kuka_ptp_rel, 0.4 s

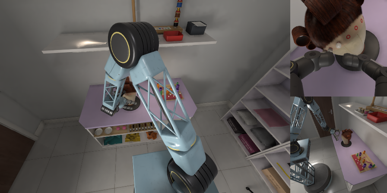R joints -29 38 15 125 69 -57 100, 673 282 231, 81 -24 -54, -53 -69 -49, 12, tips 0 -19 158, 30 123 158, 0 16 160, -30 123 159. Torso joints 549. Base. Camera 18 191 939, 66 -10 -74, -15 -99 0

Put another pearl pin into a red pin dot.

PTP_REL {A1 6.76, A2 -4.28, A3 -0.44, A4 6.73, A5 -5.86, A6 9.35, A7 -0.50}
